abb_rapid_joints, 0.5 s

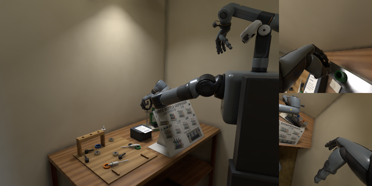R joints 143 31 -81 63 -69 104 -149, 387 117 640, -7 -39 -92, 89 39 -23, 96, tips 17 -13 122, 29 106 123, 6 107 125, -18 107 121. L joints 12 65 -9 84 29 -97 98, 488 648 179, 0 0 -100, 15 -99 0, 21, tips 17 -29 123, 25 -66 124, 6 -67 124, -13 -42 57. Torso joints 742. Base. Camera -967 267 653, 93 29 -23, 29 -96 -1
T_ROB_R: MoveAbsJ [143.1,30.5,-80.8,62.6,-68.8,104.3,-148.7], vmax, fine, tool0;
T_ROB_R: g_MoveTo 96.0;
T_ROB_R: Set_thumb [16.8,-12.8,121.9];
T_ROB_R: Set_index [29.1,106.0,123.5];
T_ROB_R: Set_middle [5.6,107.0,124.6];
T_ROB_R: Set_ring [-18.0,106.8,121.1];
T_ROB_L: MoveAbsJ [11.8,64.7,-9.5,84.5,28.6,-97.1,98.5], vmax, fine, tool0;
T_ROB_L: g_MoveTo 20.7;
T_ROB_L: Set_thumb [17.3,-29.3,123.2];
T_ROB_L: Set_index [25.2,-65.7,124.1];
T_ROB_L: Set_middle [5.6,-67.4,124.0];
T_ROB_L: Set_ring [-13.5,-42.3,57.1];
Set_torso [741.6];
Set_base [0.0,0.0,0.0];

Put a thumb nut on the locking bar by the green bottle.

T_ROB_R: Set_thumb [16.8,-12.7,121.9];
T_ROB_R: Set_index [29.1,105.9,123.5];
T_ROB_L: MoveAbsJ [11.7,64.1,-10.1,83.7,28.1,-96.1,98.8], vmax, fine, tool0;
T_ROB_L: g_MoveTo 5.7;
T_ROB_L: Set_thumb [18.2,-39.9,119.9];
T_ROB_L: Set_index [25.3,-60.8,123.0];
T_ROB_L: Set_middle [5.6,-61.9,122.1];
T_ROB_L: Set_ring [-13.3,-41.5,57.7];
